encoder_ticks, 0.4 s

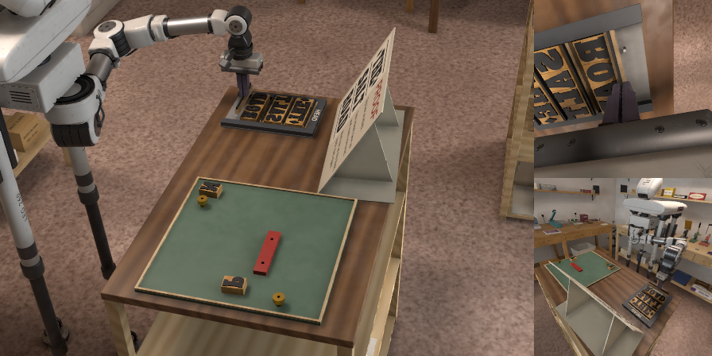R joints -105 96 81 98 82 98 96, 531 427 67, 0 0 -100, -100 0 0, 2. Torso joints 611. Base. Camera 1181 -1363 1226, -25 75 -61, 96 28 -5
852,3140,2968,3162,2987,3162,3143,2,611,0,0,2048

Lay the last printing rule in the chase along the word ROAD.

847,3139,2969,3164,2993,3158,3151,0,611,0,0,2048
